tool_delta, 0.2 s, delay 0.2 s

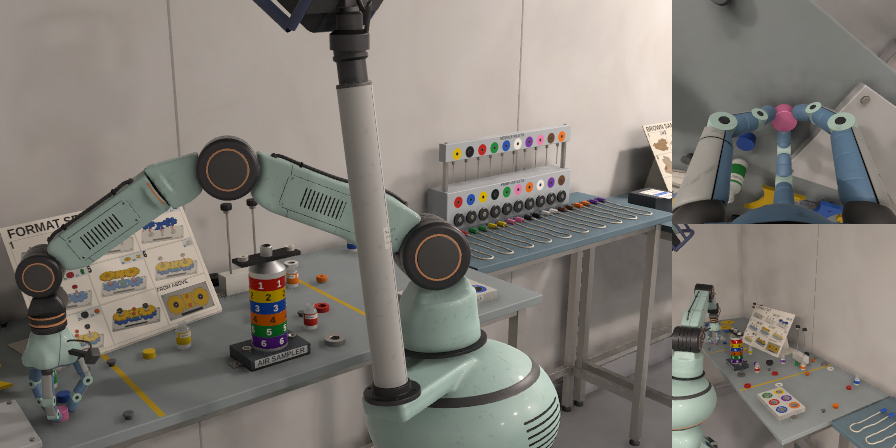R -491 670 1231, 0 100 -1, -82 0 -57, 23, tips 0 -19 145, 17 9 146, -17 10 146. Base. Camera 1539, -1 27 96, 100 2 0

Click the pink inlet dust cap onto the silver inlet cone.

R500483441500500504485t500527484i464480472m536480471 B500500500
